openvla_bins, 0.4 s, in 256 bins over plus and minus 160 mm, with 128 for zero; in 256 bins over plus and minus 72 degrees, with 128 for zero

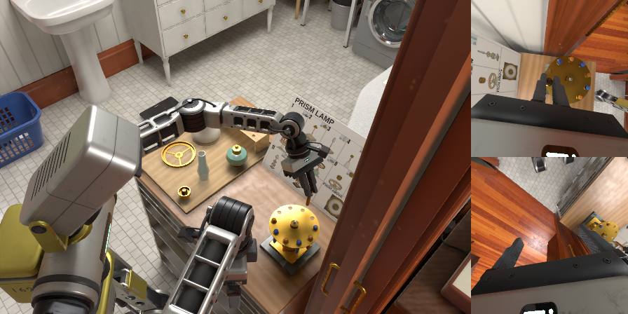R -5 238 792, 0 66 75, -5 -75 66, 110. L 218 97 1128, 32 88 36, -80 45 -39, 13. Base. Camera 1151, 0 -66 -75

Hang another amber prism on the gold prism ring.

128 128 128 128 128 128 255 137 147 117 128 133 135 7 128 128 128
